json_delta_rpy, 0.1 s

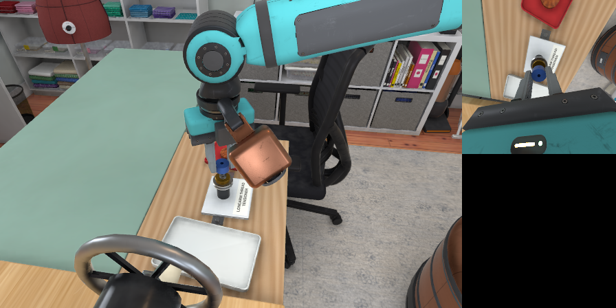R 825 408 848, 0 0 -100, -66 -75 0, 27. Camera 587 770 1242, 39 -65 -65, -87 -50 -2

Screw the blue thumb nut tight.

{"arm": {"rotation": {"roll": 0.0, "pitch": 0.0, "yaw": -12.3}, "grip": 0.00}}
